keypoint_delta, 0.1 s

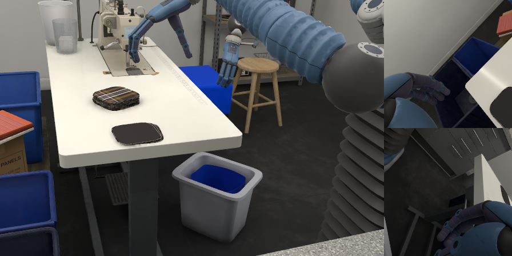R 160 569 1646, -23 97 9, -6 7 -100, 36, tips 15 16 144, 23 67 142, 6 67 142, -10 68 138. L -59 301 1050, 0 100 0, 96 0 29, 116, tips 15 27 139, 23 -111 142, 6 -111 142, -11 -111 137. Camera 1307, 2 43 90, 100 -5 0

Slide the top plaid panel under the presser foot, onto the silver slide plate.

R497450490477497490491494481t500500500 L500500500500500500500500500
